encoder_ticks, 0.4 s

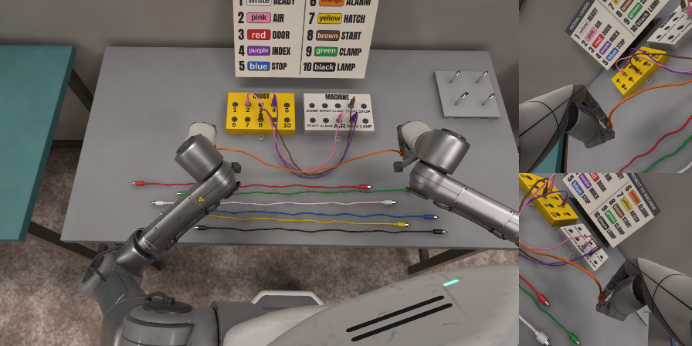R joints 25 52 -44 129 21 -88 49, 546 -267 168, -3 -22 -98, 98 16 -7, 0, tips 17 39 135, 17 62 136, 7 48 68, -11 47 60. L joints 15 35 -31 129 6 -97 38, 541 270 166, 1 21 -98, -100 3 -1, 0, tips 17 -39 135, 17 -62 136, 7 -48 68, -11 -47 60. Torso joints 892. Base. Camera 107 113 1040, 40 1 -92, 2 -100 0
2330,2638,1543,3520,2292,1042,2606,0,17,39,135,17,62,136,7,48,68,-11,47,60,2216,2450,1693,3510,2120,950,2486,0,17,-39,135,17,-62,136,7,-48,68,-11,-47,60,892,0,0,2048

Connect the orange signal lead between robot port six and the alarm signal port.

2409,2567,1613,3379,2484,1181,2570,0,19,68,122,23,33,122,7,48,68,-11,46,60,2266,2412,1823,3406,2309,1063,2484,0,20,-68,122,23,-33,122,7,-48,68,-11,-47,60,892,0,0,2048
